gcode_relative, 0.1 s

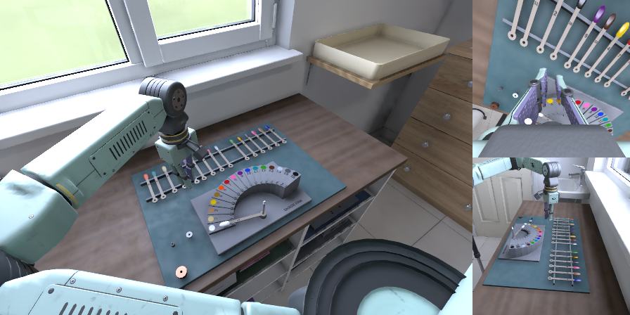R 679 -7 87, -1 0 -100, 39 -92 0, 14. Base. Camera 273 91 546, 60 -38 -70, -57 -82 -3

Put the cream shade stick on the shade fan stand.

G91 G1 X15.6 Y6.9 Z-2.2 A0.1 B-0.2 C-4.6 S14.4
